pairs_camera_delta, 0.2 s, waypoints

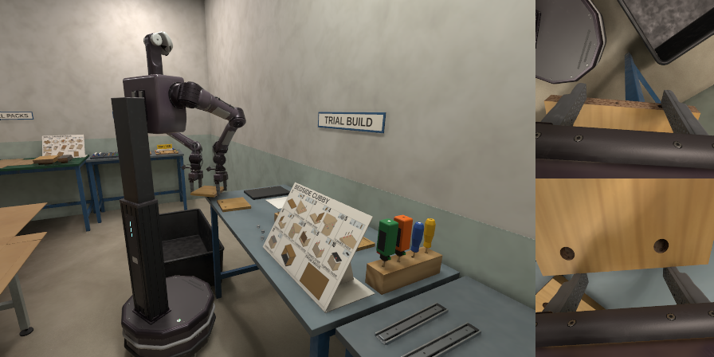R -298 82 1782, 4 97 23, 28 -23 93, 90. L -479 72 1833, -3 97 25, 28 -24 93, 90. Base. Camera 556, 0 -97 -24

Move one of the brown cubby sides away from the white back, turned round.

R: position x=-7 y=-2 z=+12 rotation rx=+0.4 ry=-10.1 rz=-0.9 grip=-1 | L: position x=+10 y=+3 z=-20 rotation rx=-0.6 ry=-8.9 rz=-3.7 grip=-1
